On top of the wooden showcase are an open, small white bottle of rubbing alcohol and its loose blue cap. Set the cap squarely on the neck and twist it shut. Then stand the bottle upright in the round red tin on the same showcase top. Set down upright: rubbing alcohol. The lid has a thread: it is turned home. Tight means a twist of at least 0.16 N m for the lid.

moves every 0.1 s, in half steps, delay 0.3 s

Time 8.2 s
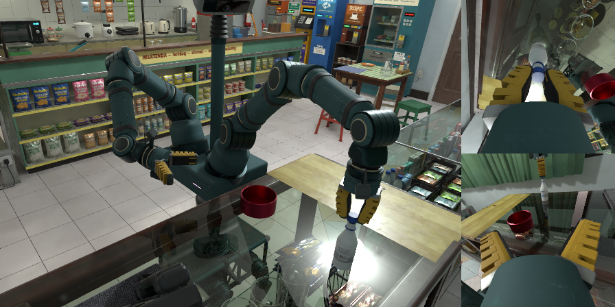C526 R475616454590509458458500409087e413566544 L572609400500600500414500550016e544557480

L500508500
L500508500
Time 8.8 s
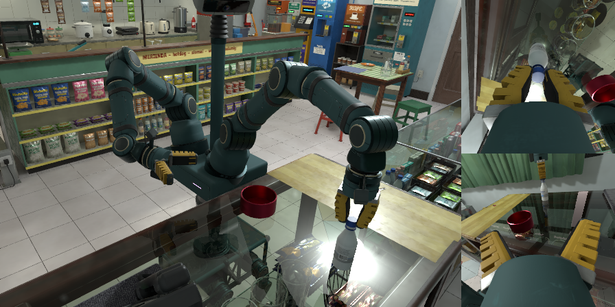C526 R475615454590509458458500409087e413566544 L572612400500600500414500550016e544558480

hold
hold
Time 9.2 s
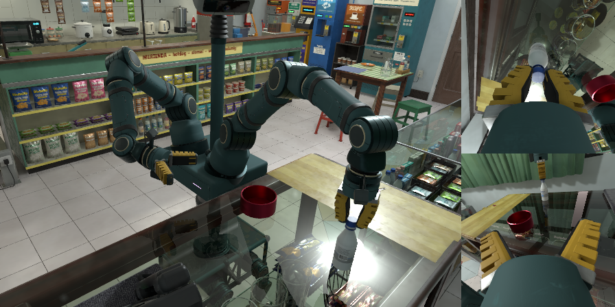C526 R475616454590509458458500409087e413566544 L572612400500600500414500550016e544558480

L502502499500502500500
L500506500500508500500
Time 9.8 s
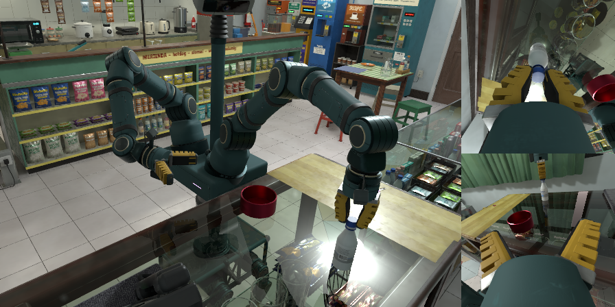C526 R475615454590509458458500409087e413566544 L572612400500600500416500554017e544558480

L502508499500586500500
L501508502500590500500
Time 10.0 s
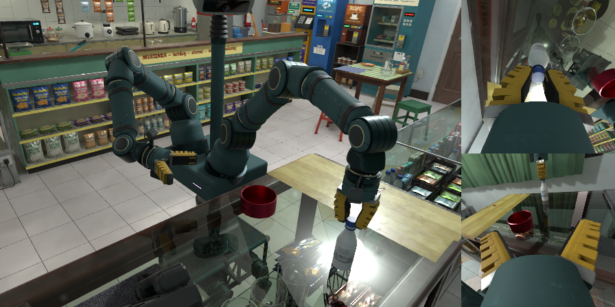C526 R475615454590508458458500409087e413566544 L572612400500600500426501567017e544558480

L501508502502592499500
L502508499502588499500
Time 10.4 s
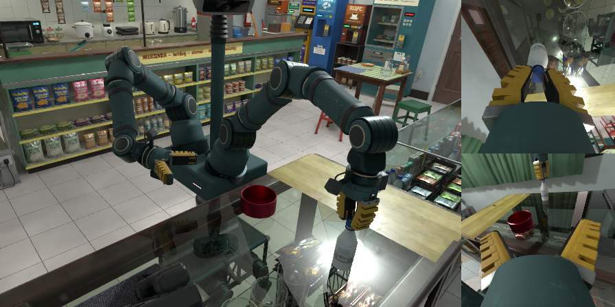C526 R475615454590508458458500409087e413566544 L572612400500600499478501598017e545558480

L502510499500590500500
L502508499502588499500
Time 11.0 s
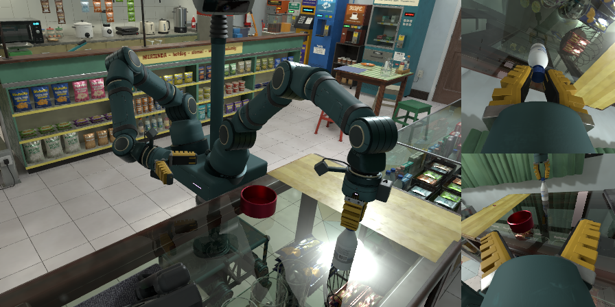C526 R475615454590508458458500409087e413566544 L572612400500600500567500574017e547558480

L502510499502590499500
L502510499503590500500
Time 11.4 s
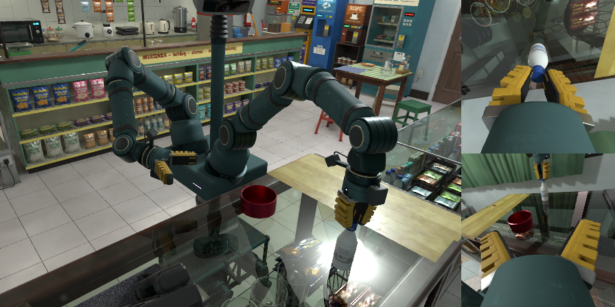C526 R475615454590508458458500409087e413566544 L572612400500600499598500520017e548559481

L500510500500590500500
L499510498502590499500
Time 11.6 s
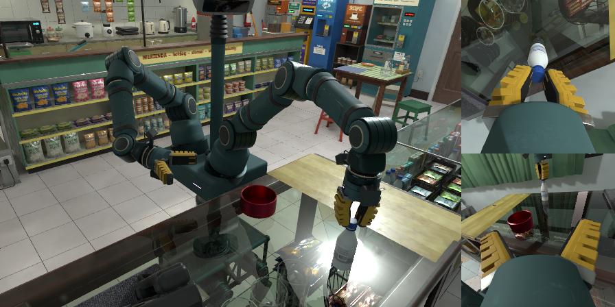C526 R475615454590508458458500409087e413566544 L572612400500600500599500488017e549559481

L500510497503590500500
L500510500503592500500
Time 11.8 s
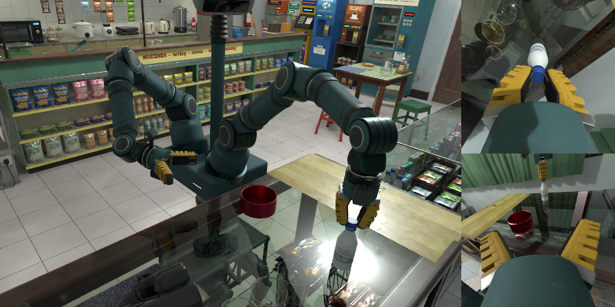C526 R475615455590508458458500409087e413566544 L572612400500600499590500457017e549559481

L500510500501590502500
L500508500500588500500
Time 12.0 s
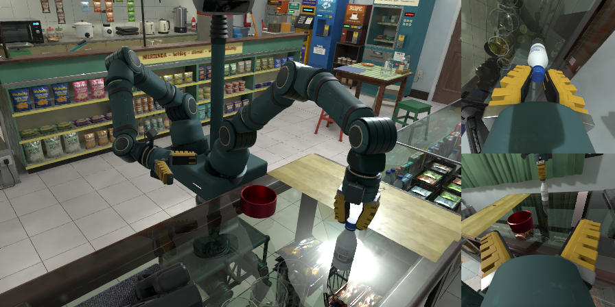C526 R475615454590508458458500409087e413566544 L572612400501600500572499431017e550559481

L500508500500578500500
L500510500502564499500
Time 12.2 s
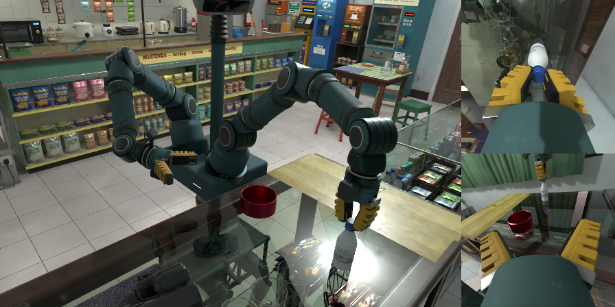C526 R475615454590509458458500409087e413566544 L572612400500600500547500411017e551560481

L500510500502542499500
hold
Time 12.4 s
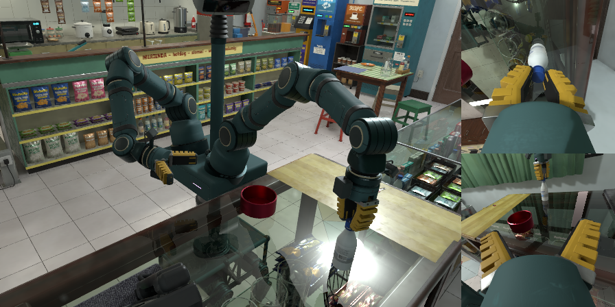C526 R475615454590509458458500409087e413566544 L572612400500600499517499402017e551560482

hold
R515502493 L490496506501502502500
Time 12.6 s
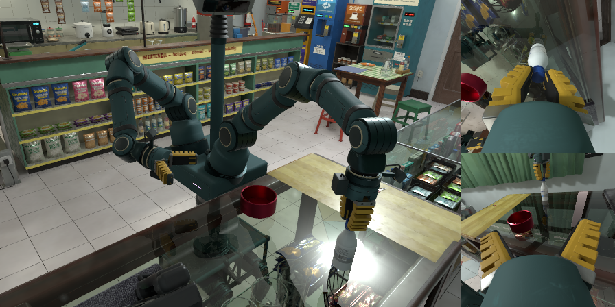C526 R475615455590508458458500409087e413566544 L572612400500600499497499400017e551560482

R529504485 L476482515
R550508478 L451472532
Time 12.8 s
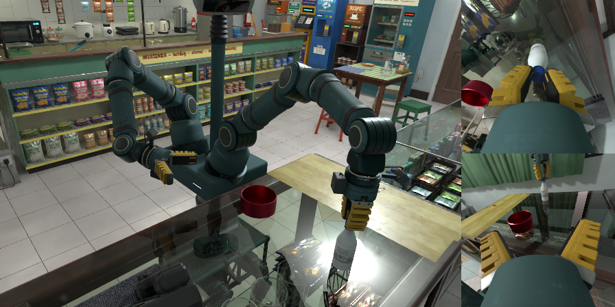C526 R475615454590508458458500409087e413566544 L572612400500600499493499400017e551560482

R563510472 L429468549
R573510468 L415478558
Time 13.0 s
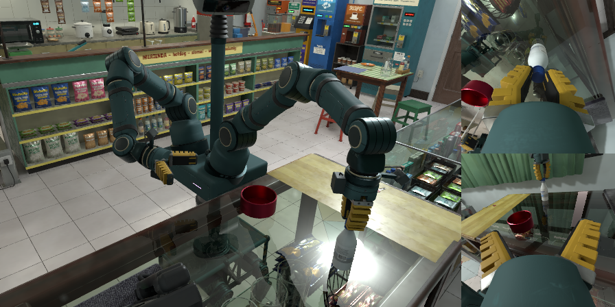C526 R477616453591509458458500409087e415567542 L571612401500600500493500400016e550558483

R578510464 L412490560
R576512463 L412500560
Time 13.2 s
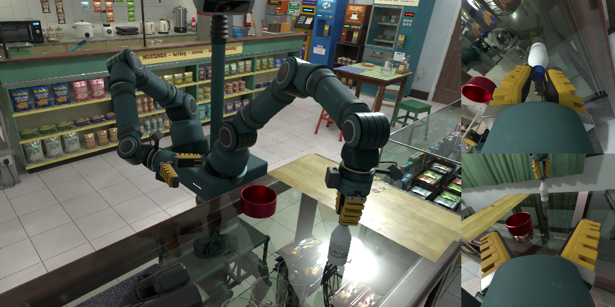C526 R483617451591509459458500409087e418568539 L565609404500600500493500400016e547552489

R579512463 L408502562
R576510466 L408502562
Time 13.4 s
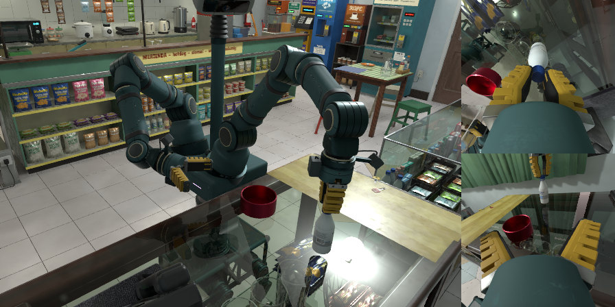C526 R490618447591508459458500409087e422571535 L556607411500600500493500400016e542546495

R576510466 L412502560
R576510463 L424500553
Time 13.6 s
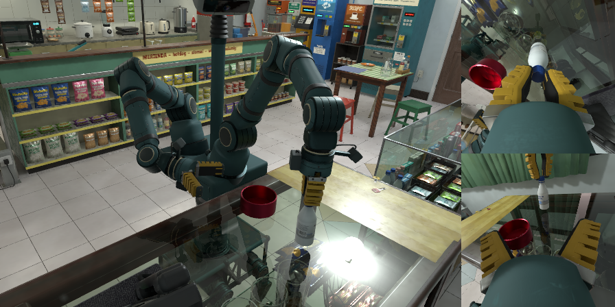C526 R499619443591509459459500409087e427574530 L547607417500600500493500400016e537541501

R576508463 L439498542
R566506469 L461498526
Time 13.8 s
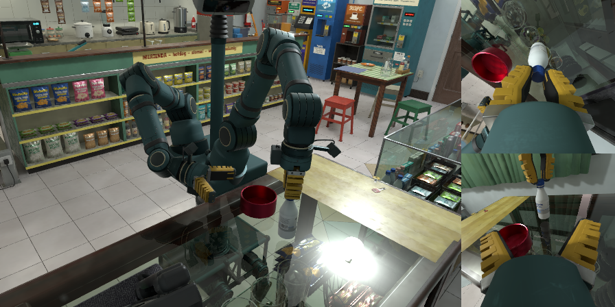C526 R507620440591509459459500409087e432577527 L537608423500600500493500400016e532538507

R553504475500502500476 L479498513
R534502484 L491498505
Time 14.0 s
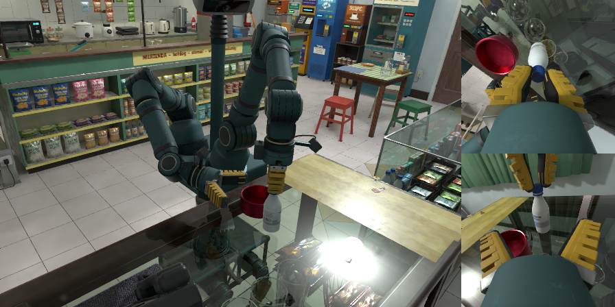C526 R515621436591509459459500409087e438581523 L529608429500600500493500400016e530536511

R519500491
hold
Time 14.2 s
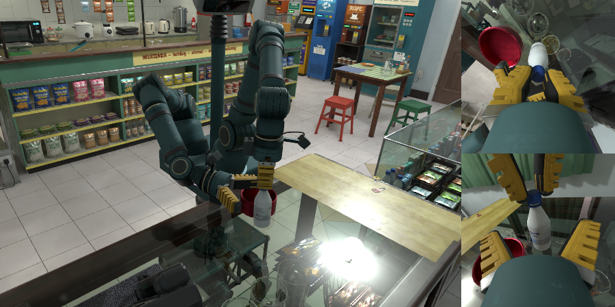C526 R522622433591509459458500409087e443583521 L526608431500600500493500400016e529535513

hold
R500500500500500500460
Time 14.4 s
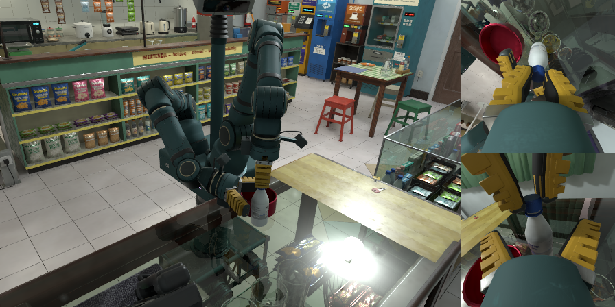C526 R525622431590509458458500409075e445584521 L525608431500600500493500400016e529535513

R500500500500500500460
R500500500500500500460
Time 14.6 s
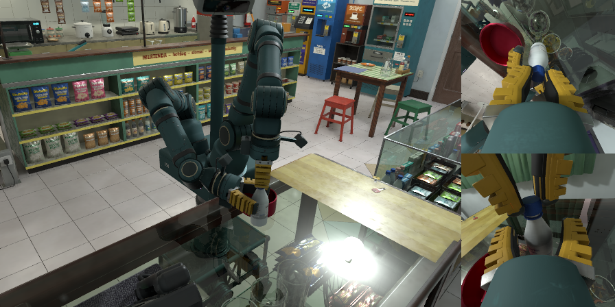C526 R525622431590509458458500409064e445584521 L525607432500600500493500400016e529535513

R500500500500500500490
R500500500500500500490
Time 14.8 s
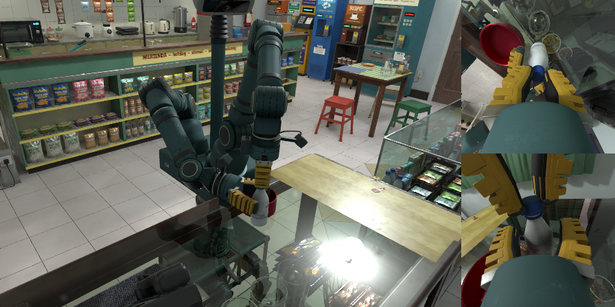C526 R525622431590509458458500409042e445584521 L525607431500600500493500400016e529535513

R500500500500500500490
hold
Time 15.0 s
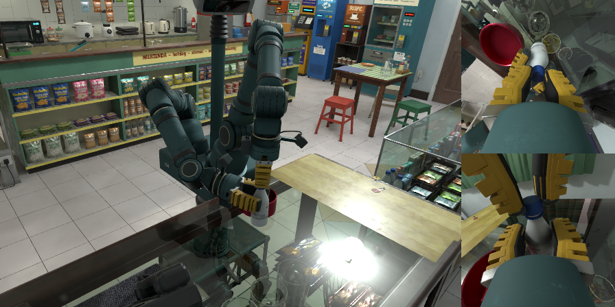C526 R525622431590509458458500409040e445584521 L525607431500600500493500400016e529535513

hold
hold
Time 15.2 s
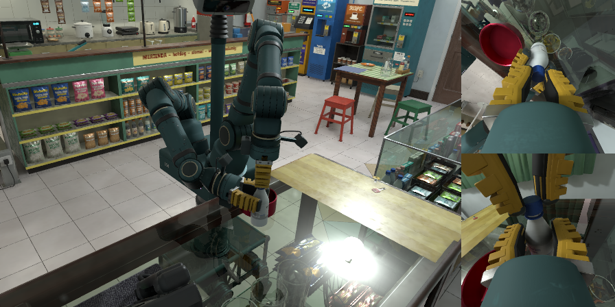C526 R525622431590509458458500409040e445584521 L525608431500600500493500400016e529535513

hold
L500500500500524500500
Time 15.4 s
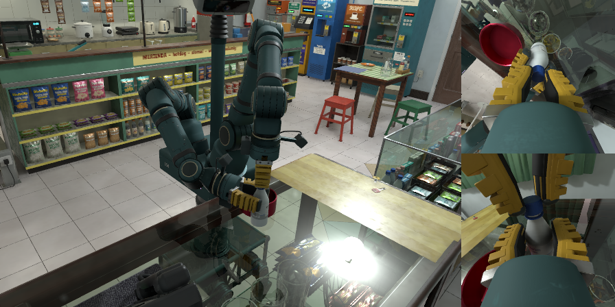C526 R525622431590509458458500409040e445584521 L525607431500600500493500400016e529535513

L500500500500550500500
L500500500500568500500
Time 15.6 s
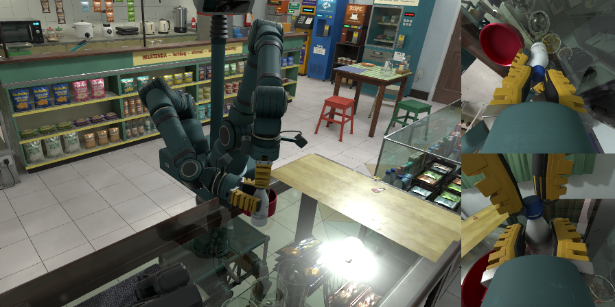C526 R525622431590509458458500409040e445584521 L525607431500600500493500400016e529535513

L501500502500568500500
L500500503500562500500e494498500
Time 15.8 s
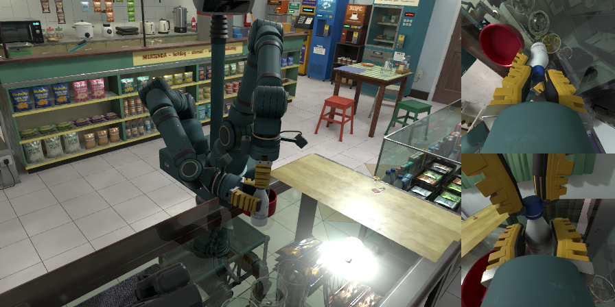C526 R525622431590509458458500409040e445584521 L525608431500600500481500402016e529535513

L501500502500552500500
L500500500500532500500
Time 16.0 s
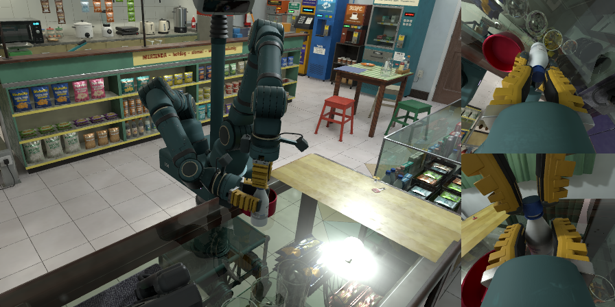C526 R525622431590509458457500410040e445584521 L525608431500600500459500409016e529535513

L500500500500518500500
L500500500500512500500
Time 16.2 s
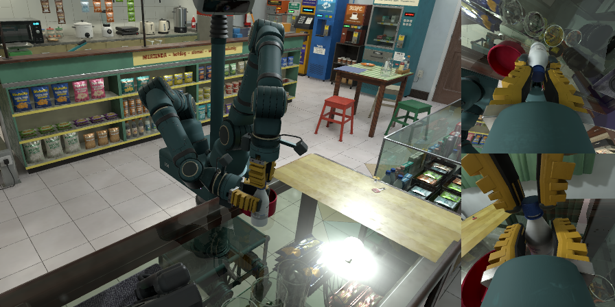C526 R525622431590509457457500410040e445584521 L525608432500600500441500420016e529535513

L498500501500510500500
L498500501500508500500
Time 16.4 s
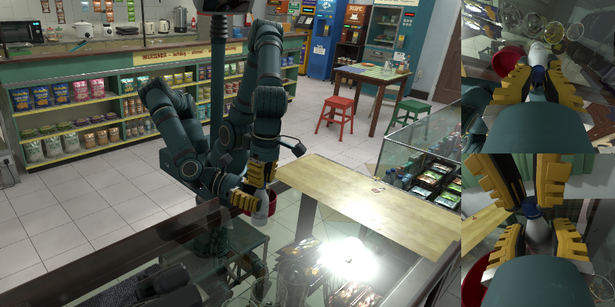C526 R525622431590509457457500410040e445584521 L525608431500600500434500425016e529535513

R500500500500500500500 L500500500500498500500
hold
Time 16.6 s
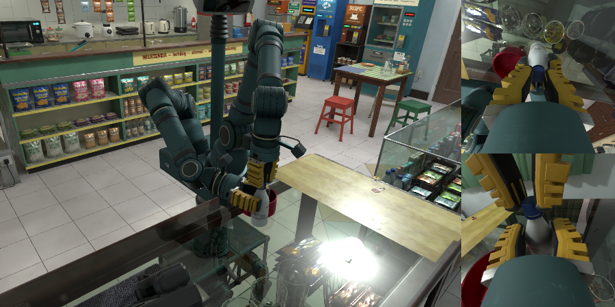C526 R525622431590509457457500410040e445584521 L525608431500600500431500427016e529535513

hold
hold
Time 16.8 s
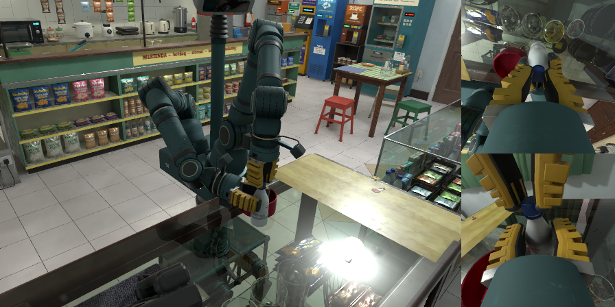C526 R525622431590509457457500410040e444584521 L525608431500600500430500428016e529535513

hold
L500500500500518500500
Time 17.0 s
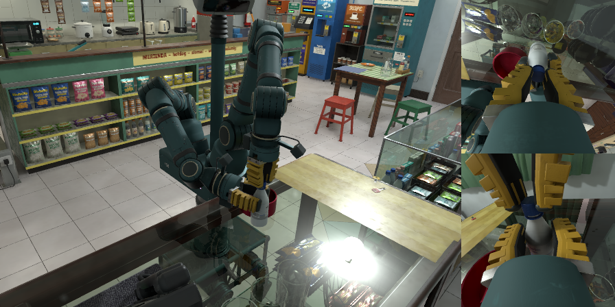C526 R525622431590509457457500410040e445584521 L525608431500600500431500427016e529535513

L500500500500536500500
L500500500500538500500
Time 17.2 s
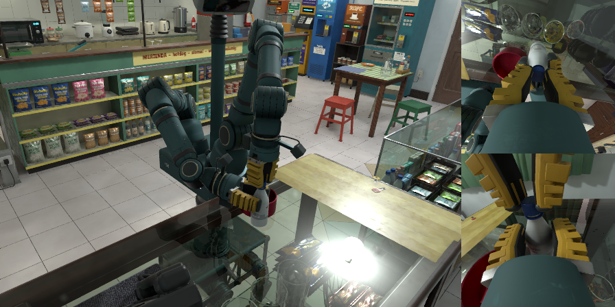C526 R525622431590509457457500410040e445584521 L525608431500600500432500427016e529535513

R500500500500500500500 L500500500500494500500
hold
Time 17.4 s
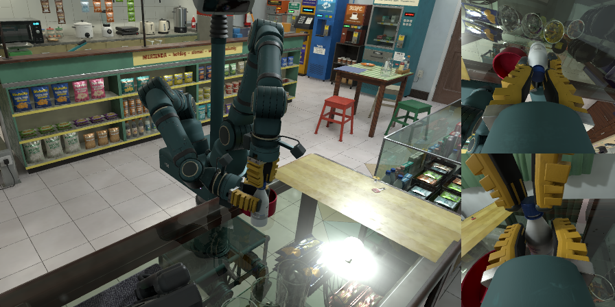C526 R525622431589509456456500410040e444584521 L525608431500600500427500432016e529535512

L500500500500490500500
hold
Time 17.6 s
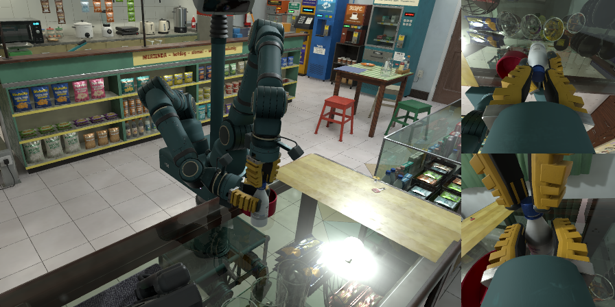C526 R525622431589509456455500410040e444584521 L525608431500600500420500440016e529535512

hold
L500498500500516500500
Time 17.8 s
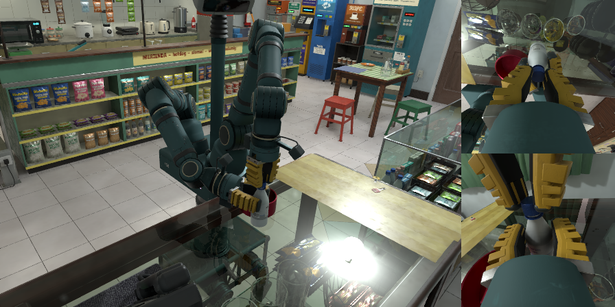C526 R525622431590509456456500410040e445584521 L525608431500600500425500433016e529535512

L500500500500532500500
L500500500500536500500
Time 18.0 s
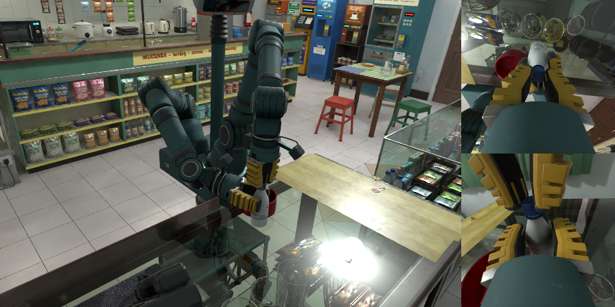C526 R525622431589509456456500410040e444584521 L525608431500600500425500434016e529535512

L500500500500530500500
L500500500500524500500
